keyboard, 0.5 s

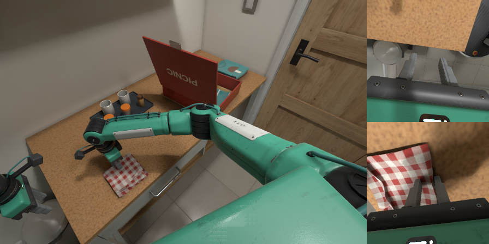R -280 667 353, 6 100 -7, -69 9 72, 26. L -420 549 161, 9 99 8, 70 -1 -72, 44. Base. Head -24 48. Camera 681, 0 75 67, 100 0 0

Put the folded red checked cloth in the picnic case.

R> d5 f1 s5 k2 l2 x18
